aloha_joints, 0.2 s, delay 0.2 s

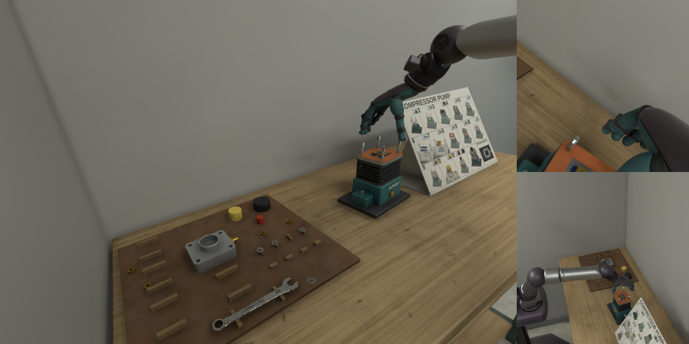R joints 64 40 63 73 -20 52 -15, 618 -182 212, -1 10 -99, 99 12 0, 96, tips 15 -9 124, 21 102 125, 4 102 126, -12 102 122, -28 102 104. Torso joints 595. Base. Camera 183 429 417, 82 -42 -40, -48 -87 -9
[1.113, 0.701, 1.106, 1.282, -0.355, 0.900, -0.265, 1.00, 0.015, -0.009, 0.124, 0.021, 0.102, 0.125, 0.004, 0.102, 0.126, -0.012, 0.102, 0.122, -0.028, 0.102, 0.104, 0.595, 0.000, 0.000, 0.000]

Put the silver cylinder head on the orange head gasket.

[1.111, 0.699, 1.107, 1.276, -0.354, 0.907, -0.264, 1.00, 0.015, -0.010, 0.124, 0.022, 0.104, 0.125, 0.004, 0.104, 0.126, -0.012, 0.080, 0.119, -0.027, 0.090, 0.107, 0.595, 0.000, 0.000, 0.000]
